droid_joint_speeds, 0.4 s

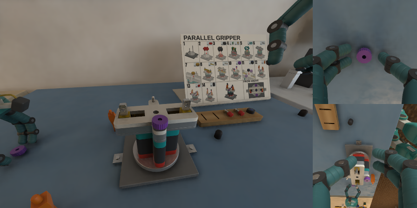R joints 69 95 -48 128 -66 76 46, 344 -250 224, 0 31 -95, -100 -8 -3, 24, tips 0 -21 145, 12 20 147, -12 20 147. L joints 66 72 -70 108 -101 74 -129, 427 291 21, 1 0 -100, -100 2 -1, 42, tips 0 30 145, 12 -29 147, -12 -29 146. Torso joints 474. Base. Head -9 30. Camera 197 -15 250, 85 -14 -51, -16 -99 0

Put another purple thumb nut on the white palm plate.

[0.00, 0.00, 0.00, 0.00, 0.00, 0.00, 0.00, 0.81, 0.000, 0.000, 0.000, 0.000, 0.000, 0.000, 0.000, 0.000, 0.000, 0.00, 0.00, 0.00, 0.00, 0.00, 0.00, 0.00, 0.83, 0.000, -0.028, 0.000, 0.000, 0.030, 0.000, 0.000, 0.030, 0.000, 0.000, 0.000, 0.000, 0.000, 0.00, 0.00]
